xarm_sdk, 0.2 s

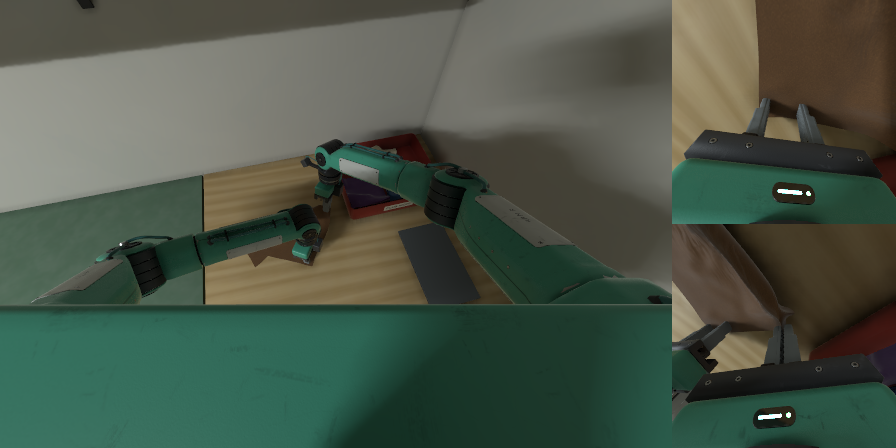R 621 31 62, -22 8 -97, 89 -39 -23, 3. L 469 86 15, -1 1 -100, 94 -34 -1, 39. Base. Head 0 60. Camera 123 1 816, 50 0 -87, 0 -100 0
right.set_servo_cartesian([620.8, 31.1, 62.0, -166.6, 0.7, 66.2])
right.set_gripper_position(20)
left.set_servo_cartesian([468.8, 86.2, 14.9, -179.5, -0.3, 70.2])
left.set_gripper_position(298)
base.move(0.0, 0.0, 0.0)
head.move(-0.1, 59.9)

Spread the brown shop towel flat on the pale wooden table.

right.set_servo_cartesian([620.8, 31.1, 62.0, -166.7, 0.7, 66.2])
right.set_gripper_position(28)
left.set_servo_cartesian([468.7, 86.2, 12.4, -179.5, -0.3, 70.2])
base.move(0.1, -0.2, 0.0)
head.move(0.0, 60.0)
